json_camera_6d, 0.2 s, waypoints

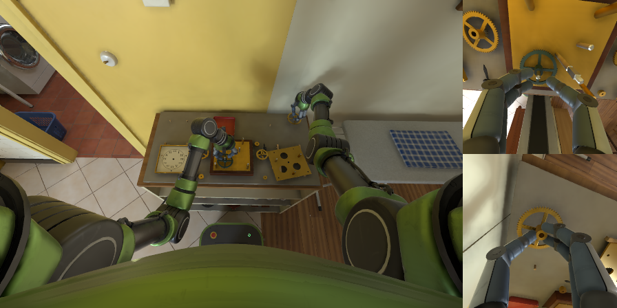R 363 -216 1000, 0 45 89, 39 82 -42, 7, tips 0 -13 144, 12 11 147, -12 11 146. L -29 8 842, 0 46 89, 100 2 -1, 21, tips 0 19 145, 12 -19 147, -12 -18 147. Base. Head 0 63. Camera 863, 0 -45 -89
{"right": {"position": [0.363, -0.216, 1.000], "rotation": [0.922, -0.346, 0.175, 0.388, 0.822, -0.417], "gripper": 0.007, "thumb": [0.000, -0.013, 0.144], "index": [0.012, 0.011, 0.147], "middle": [-0.012, 0.011, 0.146]}, "left": {"position": [-0.029, 0.008, 0.842], "rotation": [0.021, -0.887, 0.461, 1.000, 0.018, -0.009], "gripper": 0.021, "thumb": [0.000, 0.019, 0.145], "index": [0.012, -0.019, 0.147], "middle": [-0.012, -0.018, 0.147]}, "base": [0.000, 0.000, 0.000], "head": [0.001, 1.099]}

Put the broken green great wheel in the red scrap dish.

{"right": {"position": [0.363, -0.216, 1.000], "rotation": [0.922, -0.346, 0.176, 0.388, 0.822, -0.418], "gripper": 0.000, "thumb": [0.000, -0.007, 0.142], "index": [0.012, 0.005, 0.144], "middle": [-0.012, 0.006, 0.144]}, "left": {"position": [-0.029, 0.022, 0.869], "rotation": [0.020, -0.889, 0.458, 1.000, 0.018, -0.010], "gripper": 0.019, "thumb": [0.000, 0.018, 0.145], "index": [0.012, -0.017, 0.147], "middle": [-0.012, -0.016, 0.146]}, "base": [0.000, 0.000, 0.000], "head": [0.002, 1.099]}
